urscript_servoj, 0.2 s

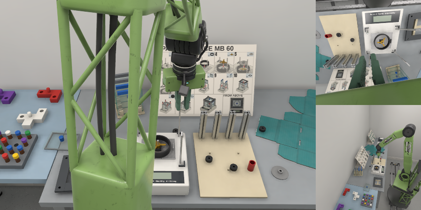R joints 0 10 129 0 41 -29, 558 -5 253, 0 0 -100, -47 88 0, 15. Torso joints 577. Base. Camera -90 -142 814, 73 24 -64, 30 -95 -1
servoj([0.0084, 0.1688, 2.2526, -0.0007, 0.7242, -0.4991])
rq_move(218)
set_torso([0.577])
set_base([0.000, 0.000, 0.0000])

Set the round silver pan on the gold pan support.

servoj([0.0072, 0.1699, 2.2510, -0.0008, 0.7248, -0.4978])
set_base([-0.010, 0.031, -0.1121])
